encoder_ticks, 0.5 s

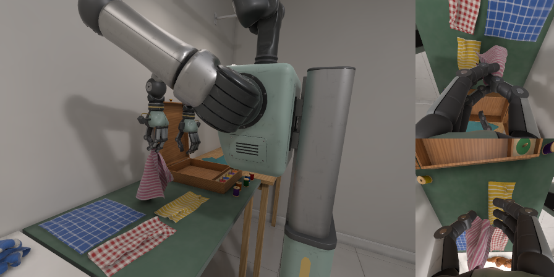R joints 125 38 -116 128 -70 18 -4, 428 -166 224, 3 1 -100, -100 -2 -3, 30, tips 0 -25 145, 23 23 146, 0 23 147, -23 24 146. L joints 124 15 -108 110 -70 28 6, 449 21 258, -1 0 -100, 100 2 -1, 0, tips 0 7 139, 23 16 138, 0 -5 148, -23 15 138. Torso joints 734. Base. Camera -90 622 437, 45 -88 -16, -88 -47 5
3475,2482,730,3503,1247,2252,2002,30,0,-25,145,23,23,146,0,23,147,-23,24,146,3458,2215,815,3300,1256,2365,2122,0,0,7,139,23,16,138,0,-5,148,-23,15,138,734,0,0,2048

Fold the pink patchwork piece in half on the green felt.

3477,2520,722,3574,1251,2190,2031,60,0,-39,145,23,37,146,0,37,147,-23,38,146,3509,2196,792,3217,1245,2438,2050,0,0,-9,129,23,16,138,0,18,136,-23,16,138,734,0,0,2048
